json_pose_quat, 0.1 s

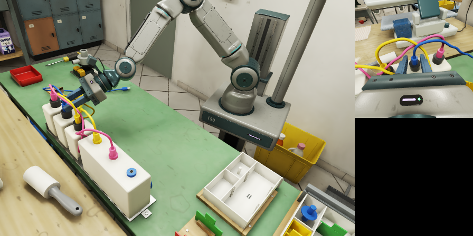R 618 -421 1016, 81 -43 -39, -46 -89 2, 32. Camera 1012 182 1502, -70 -35 -62, -51 86 9
{"arm": {"position": [0.618, -0.421, 1.016], "rotation": [0.139, 0.811, -0.194, 0.535], "gripper": 0.032}}

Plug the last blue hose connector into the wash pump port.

{"arm": {"position": [0.598, -0.410, 1.028], "rotation": [0.138, 0.814, -0.195, 0.530]}}
